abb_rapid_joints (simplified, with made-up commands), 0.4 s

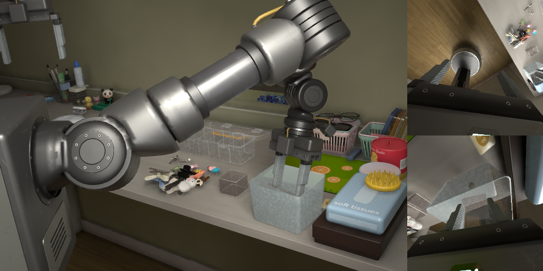R joints -30 117 2 93 -66 38 -23, 356 -588 74, -18 24 -95, -80 -61 0, 55. L joints 158 -16 -135 74 -25 78 -158, 453 -62 398, 0 0 -100, 0 -100 0, 110. Torso joints 584. Camera -575 -417 577, 93 1 -36, -3 -100 -9
T_ROB_R: MoveAbsJ [-29.6,117.4,2.4,93.4,-65.9,37.8,-23.5], v10, fine, tool0;
T_ROB_R: g_MoveTo 54.5;
T_ROB_L: MoveAbsJ [158.3,-15.6,-135.0,74.5,-25.2,78.4,-157.9], v10, fine, tool0;
T_ROB_L: g_MoveTo 110.0;
Set_torso [583.5];

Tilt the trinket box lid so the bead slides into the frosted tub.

T_ROB_R: MoveAbsJ [-33.8,119.0,3.0,89.5,-65.6,43.2,-26.1], v50, fine, tool0;
T_ROB_R: g_MoveTo 52.4;
T_ROB_L: MoveAbsJ [158.2,-15.6,-135.1,74.4,-25.2,78.5,-157.9], v10, fine, tool0;
